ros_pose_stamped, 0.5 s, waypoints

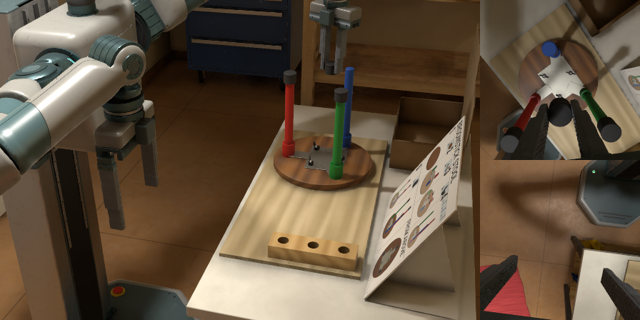R 331 -389 330, 0 1 -100, 2 100 1, 128. L 562 352 314, -1 -1 -100, 88 -47 0, 33. Base. Camera 776 -1236 944, -25 83 -50, 96 27 -2
right_pose: {position: {x: 0.3311, y: -0.3891, z: 0.3298}, orientation: {x: 0.012, y: 1.000, z: 0.003, w: 0.002}}
right_gripper: {position: 0.1280}
left_pose: {position: {x: 0.5616, y: 0.3523, z: 0.3136}, orientation: {x: 0.857, y: 0.515, z: -0.009, w: 0.003}}
left_gripper: {position: 0.0333}
base: {forward: 0.0000, left: 0.0000, turn_left: 0.000}

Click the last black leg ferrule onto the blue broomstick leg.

right_pose: {position: {x: 0.3310, y: -0.3889, z: 0.3300}, orientation: {x: 0.012, y: 1.000, z: 0.002, w: 0.001}}
left_pose: {position: {x: 0.5963, y: 0.4249, z: 0.3129}, orientation: {x: 0.852, y: 0.523, z: 0.001, w: 0.000}}
left_gripper: {position: 0.0000}
